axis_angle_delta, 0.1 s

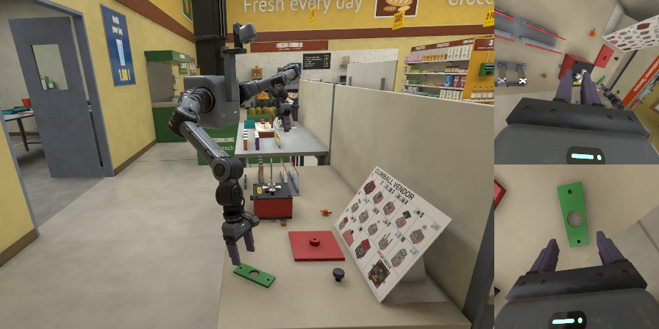R 511 -661 68, 21 -2 -98, -11 -99 0, 72. L 407 52 342, 37 -43 -82, 53 -63 57, 20. Base. Camera 885 -1326 631, -44 84 -32, 89 46 -3

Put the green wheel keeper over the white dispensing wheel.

right position: 0.0 0.0 -1.1
left position: 0.0 0.0 0.0
base: 0.0 0.0 0.0
